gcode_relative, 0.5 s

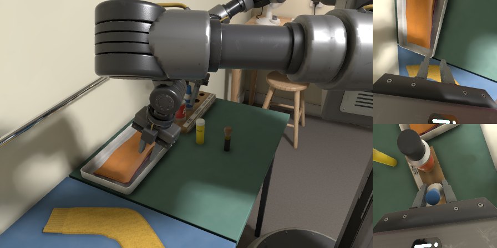R 567 -206 73, 12 42 -90, 96 -28 0, 35. L 531 201 144, 35 -4 -94, -93 10 -35, 26. Base. Camera 198 786 685, 29 -77 -56, -94 -34 -1

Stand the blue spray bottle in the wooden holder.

T1 G91 G1 X0.3 Y0.3 Z-0.4 A0.0 B0.0 C0.0 S53.2
